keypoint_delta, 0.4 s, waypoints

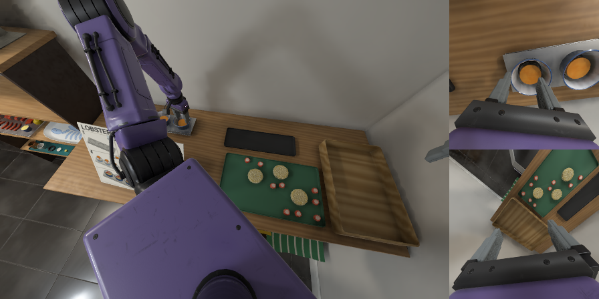R 419 239 89, 0 100 0, -66 0 75, 94. L -223 609 543, 0 100 0, -86 0 50, 53. Base. Head 49 60. Camera 1517, 0 87 50, 100 0 0

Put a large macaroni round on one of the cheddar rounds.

R500500500501500499501500499 L601486421482499509518499488 B500500500 E499500
